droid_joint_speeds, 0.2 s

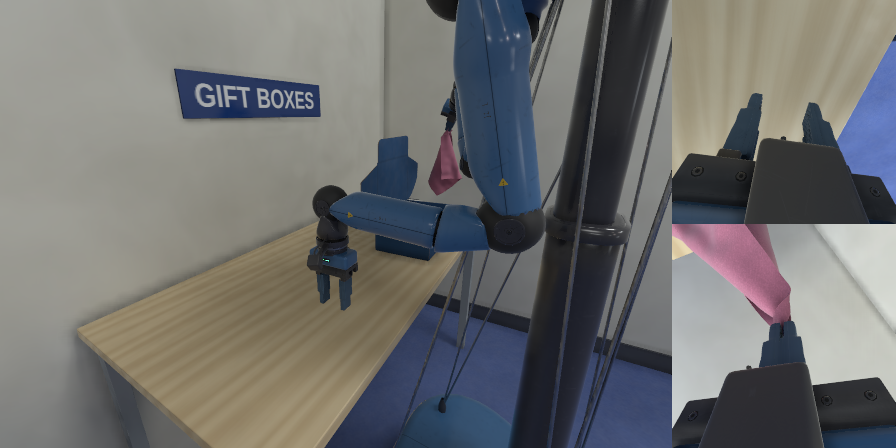R joints 60 18 131 1 -99 -152, 338 -658 435, 39 -65 -65, 91 18 36, 2. L joints 8 -21 118 0 -97 -96, 305 248 91, 0 0 -100, -100 -4 0, 45. Torso joints 797. Base. Camera -65 743 471, 56 -77 -31, -82 -57 -4

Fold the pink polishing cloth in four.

[-0.03, 0.22, 0.25, -0.01, -0.05, 0.06, 0.95, 0.00, 0.00, 0.00, 0.00, 0.00, 0.00, 0.52, 0.000, 0.000, 0.000, 0.00]
